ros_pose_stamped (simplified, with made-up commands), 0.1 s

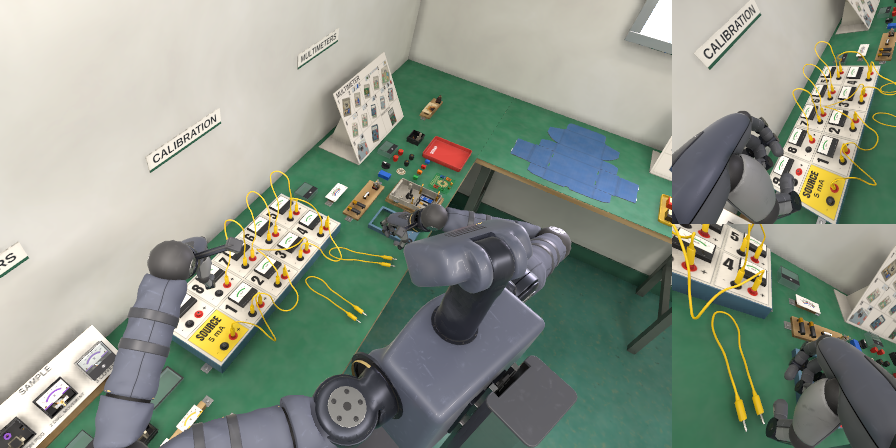R 458 -343 100, 0 3 -100, 100 -8 0, 14, tips 17 26 106, 17 67 108, 6 43 74, -10 40 66, -21 39 60. L 472 246 372, -7 -19 -98, -93 37 0, 11, tips 17 -29 106, 17 -66 107, 6 -44 74, -10 -40 66, -21 -39 60. Base. Camera -99 463 1178, 48 -48 -73, -63 -77 9
right_pose: {position: {x: 0.4576, y: -0.3427, z: 0.1003}, orientation: {x: -0.734, y: -0.679, z: -0.011, w: 0.013}}
right_gripper: {position: 0.0135}
right_thumb: {thumb_x: 0.0172, thumb_y: 0.0264, thumb_z: 0.1063}
right_index: {index_x: 0.0173, index_y: 0.0668, index_z: 0.1078}
right_middle: {middle_x: 0.0058, middle_y: 0.0431, middle_z: 0.0741}
right_ring: {ring_x: -0.0101, ring_y: 0.0400, ring_z: 0.0659}
right_little: {little_x: -0.0214, little_y: 0.0394, little_z: 0.0597}
left_pose: {position: {x: 0.4722, y: 0.2457, z: 0.3716}, orientation: {x: 0.557, y: -0.824, z: 0.059, w: 0.085}}
left_gripper: {position: 0.0113}
left_thumb: {thumb_x: 0.0175, thumb_y: -0.0285, thumb_z: 0.1064}
left_index: {index_x: 0.0174, index_y: -0.0660, index_z: 0.1074}
left_middle: {middle_x: 0.0064, middle_y: -0.0436, middle_z: 0.0739}
left_ring: {ring_x: -0.0101, ring_y: -0.0401, ring_z: 0.0660}
left_little: {little_x: -0.0212, little_y: -0.0393, little_z: 0.0598}
base: {forward: 0.0000, left: 0.0000, turn_left: 0.000}

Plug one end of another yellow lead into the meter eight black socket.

right_pose: {position: {x: 0.4560, y: -0.3551, z: 0.0672}, orientation: {x: -0.755, y: -0.656, z: -0.002, w: 0.003}}
right_gripper: {position: 0.0139}
right_thumb: {thumb_x: 0.0171, thumb_y: 0.0256, thumb_z: 0.1068}
right_index: {index_x: 0.0173, index_y: 0.0668, index_z: 0.1077}
right_middle: {middle_x: 0.0057, middle_y: 0.0432, middle_z: 0.0743}
right_ring: {ring_x: -0.0101, ring_y: 0.0399, ring_z: 0.0658}
right_little: {little_x: -0.0211, little_y: 0.0395, little_z: 0.0597}
left_gripper: {position: 0.0117}
left_thumb: {thumb_x: 0.0173, thumb_y: -0.0277, thumb_z: 0.1062}
left_index: {index_x: 0.0179, index_y: -0.0667, index_z: 0.1072}
left_middle: {middle_x: 0.0064, middle_y: -0.0436, middle_z: 0.0740}
left_ring: {ring_x: -0.0102, ring_y: -0.0400, ring_z: 0.0659}
left_little: {little_x: -0.0208, little_y: -0.0393, little_z: 0.0599}
